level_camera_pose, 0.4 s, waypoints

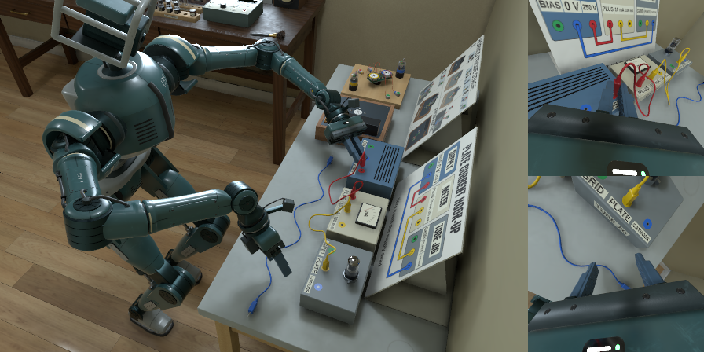R 20 879 621, 39 91 -16, 45 -34 -83, 66. L 262 848 957, 39 39 -84, -91 0 -42, 11. Base. Camera 964, -1 69 72, 100 2 0
R505720405539591484545466417066 L566712489539539416409500458011 B500500500

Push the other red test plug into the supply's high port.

L566713489539539417409501458000
